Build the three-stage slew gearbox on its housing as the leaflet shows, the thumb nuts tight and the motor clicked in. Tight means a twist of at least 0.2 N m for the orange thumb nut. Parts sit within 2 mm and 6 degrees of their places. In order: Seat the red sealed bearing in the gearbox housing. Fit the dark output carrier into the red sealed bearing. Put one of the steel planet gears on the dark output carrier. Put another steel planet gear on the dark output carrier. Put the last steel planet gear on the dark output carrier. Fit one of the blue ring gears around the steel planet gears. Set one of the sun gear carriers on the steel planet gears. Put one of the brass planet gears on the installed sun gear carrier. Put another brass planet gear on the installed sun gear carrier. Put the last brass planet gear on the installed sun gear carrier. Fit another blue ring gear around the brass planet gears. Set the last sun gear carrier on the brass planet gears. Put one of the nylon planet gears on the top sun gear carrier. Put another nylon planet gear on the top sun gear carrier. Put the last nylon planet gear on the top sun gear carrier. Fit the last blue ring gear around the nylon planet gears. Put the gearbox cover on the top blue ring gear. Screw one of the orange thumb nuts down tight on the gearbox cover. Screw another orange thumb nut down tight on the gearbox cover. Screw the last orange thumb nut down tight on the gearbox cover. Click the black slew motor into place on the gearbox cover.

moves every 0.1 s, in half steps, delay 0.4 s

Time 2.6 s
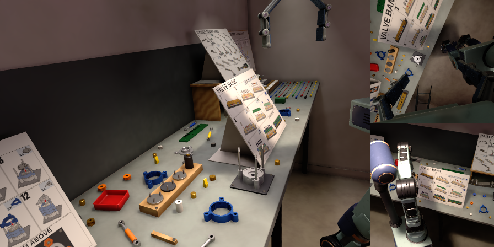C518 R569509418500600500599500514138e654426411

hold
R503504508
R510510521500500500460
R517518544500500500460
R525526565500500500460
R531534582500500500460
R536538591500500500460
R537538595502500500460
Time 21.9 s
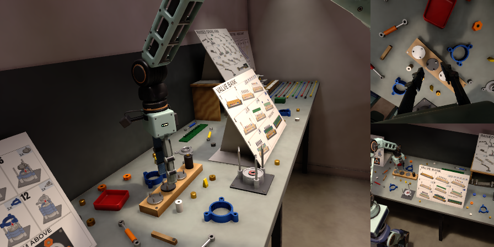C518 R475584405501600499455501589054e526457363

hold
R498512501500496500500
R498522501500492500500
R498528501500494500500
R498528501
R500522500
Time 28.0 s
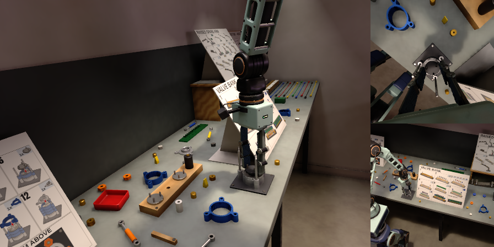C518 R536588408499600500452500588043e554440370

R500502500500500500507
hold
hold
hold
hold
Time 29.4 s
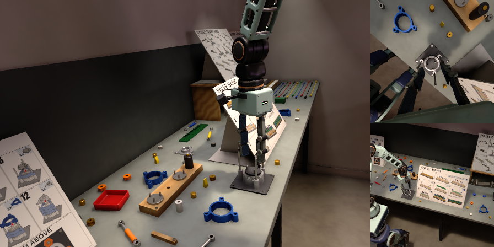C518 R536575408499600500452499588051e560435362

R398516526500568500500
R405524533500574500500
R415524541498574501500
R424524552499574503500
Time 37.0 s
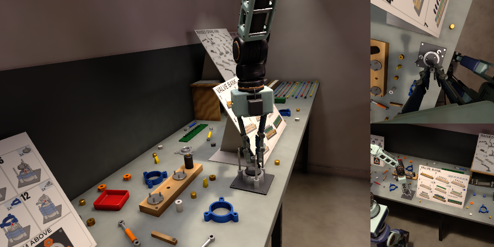C518 R535579404500600499600500497016e546439353

R500518500
hold
hold
R500500500
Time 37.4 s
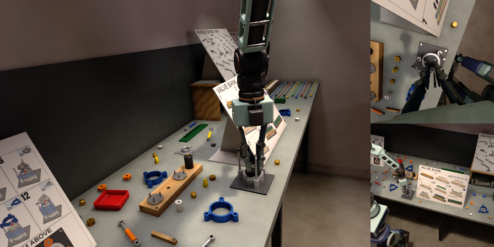C518 R536585404500600499600500497016e543442357

hold
R500500500500500500510
R500500500500500500509
hold
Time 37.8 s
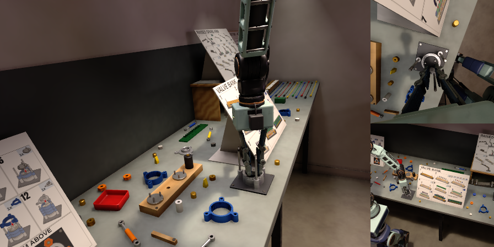C518 R536587404499600499600501497016e542443359

hold
hold
hold
R500484500
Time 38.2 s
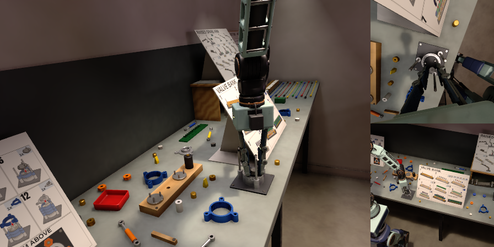C518 R536587404499600499600501497025e542443359

R500466500
R498440501
R498422501
R497416502e545468448
R489424505500500500504
R464444518499502498500
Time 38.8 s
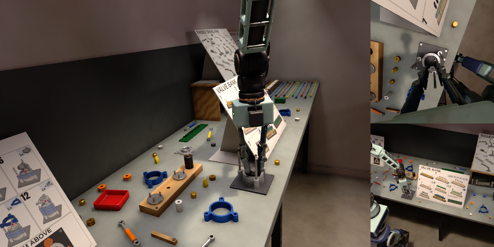C518 R536584404499600499600501497025e544441357

R438468534499504498500
R415490546501508497500
R408502548500508500500
R403510549500508500500
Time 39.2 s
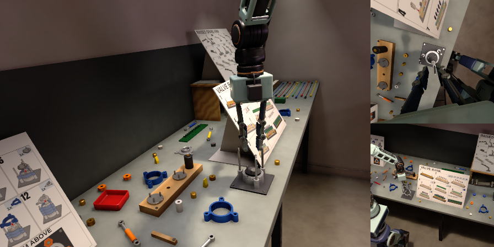C518 R535567404499600499600501497026e553434347

R407514551501510502500
R410518556501512502500
R419518567501512502500e438562541
R437520580501510502500e449566551
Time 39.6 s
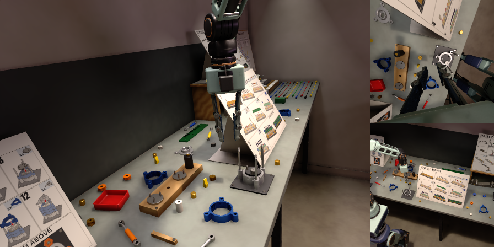C518 R518563413500600499600500493029e543440349

R457522590502510503500e465564564
R487522600500512504500e482558573
R513520605502512503500
R534518599501512502500
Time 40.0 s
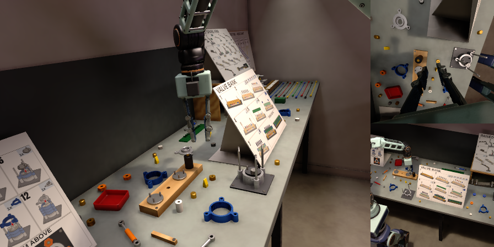C518 R500566425501600499599499484029e528453356

R548516595501512502500
R557518594501510502500
R559522591501510502500
R555530584503508501500
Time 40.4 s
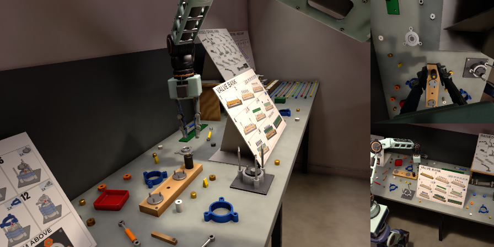C518 R495571446500600499597499476029e523466371

R550540580503508501500
R538552561501506502500
R525558541501504502500
R512548519
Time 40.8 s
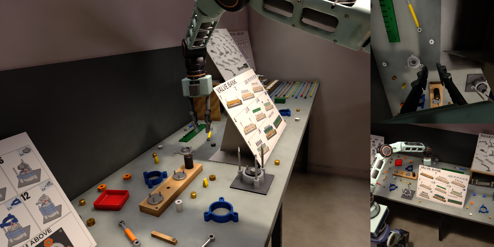C518 R506574466500600498595499468029e527475387

R503532505503502501500
R500516500
R500508500
hold
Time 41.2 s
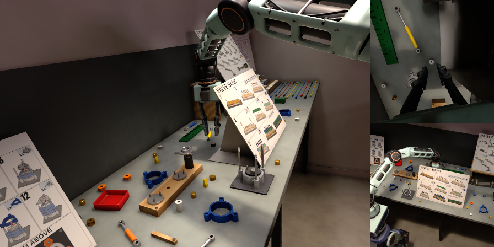C518 R515585480500600498593500464029e532487400

hold
R500500500
hold
hold
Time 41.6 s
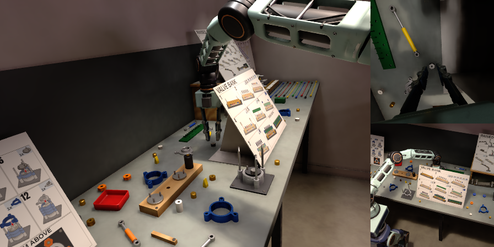C518 R515590480500600500593500463029e532489401

R498508501500510500500e492512498
R498514501500520500500
R498522501500518500500
R501526502
R500524500
R500516500
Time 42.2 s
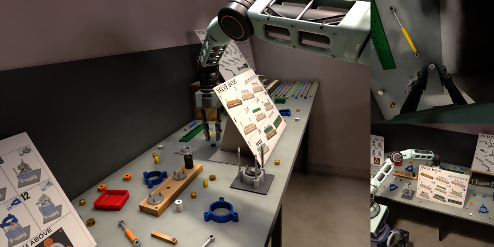C518 R515590481499600500592500461029e531490400

R500508500
R500504500
hold
R500500500500500500471
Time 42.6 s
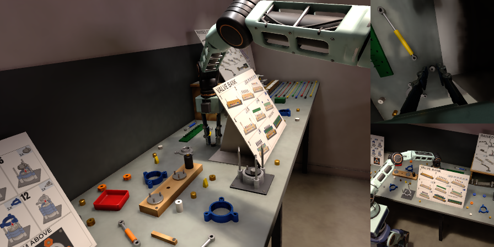C518 R515595481500600500589500454029e531493401

hold
hold
hold
hold
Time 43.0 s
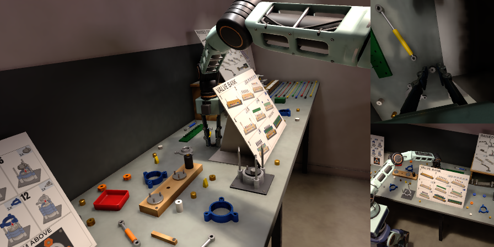C518 R515596481499600500589500454029e531494401

hold
hold
hold
R500484500
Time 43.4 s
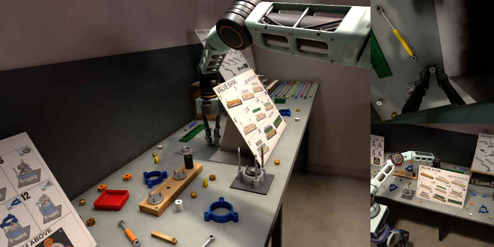C518 R515596481499600500589500454017e531494401

R500466500
R500440500500502500500
R499418498500504500500
R496404493499508498500
R490402485499510498500
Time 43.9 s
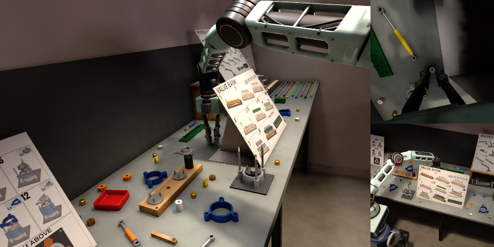C518 R515594481499600500589500454016e531493401

R477412463499512498500
R465428440498514501500
R456450422500516500500e470452429
R450470413499516498500
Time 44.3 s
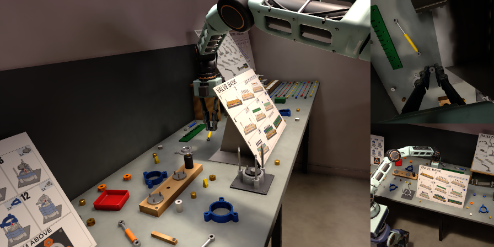C518 R515576480500600500587500450016e532484398

R446486406499516498500
R448492405499518498500
R460496402497518499500
R474498398498518501500
